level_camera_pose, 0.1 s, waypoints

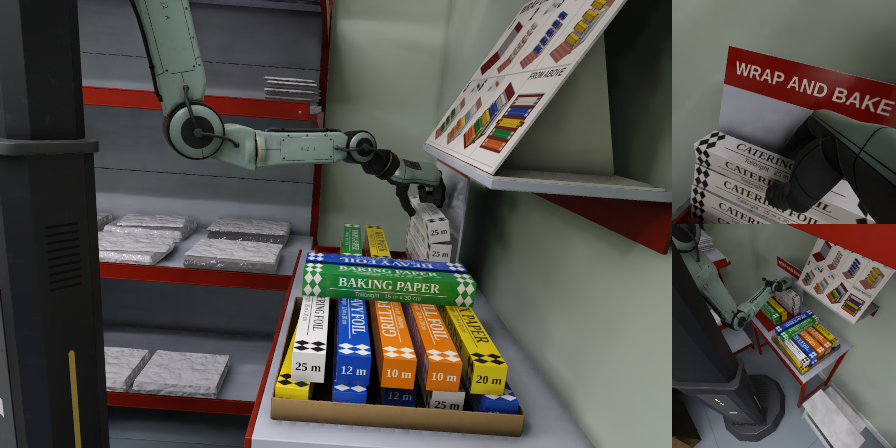R 240 230 1143, 34 84 42, 93 -37 -1, 33, tips 20 19 149, 20 88 150, 8 53 77, -14 51 68. Base. Camera 1210, 2 25 97, 100 -7 0
R560558536534584542593463499033t500500500i500500500m500500500r500500500 B500500500

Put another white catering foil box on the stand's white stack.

R560553535533585542593464500036i500505500m500499510r500497511
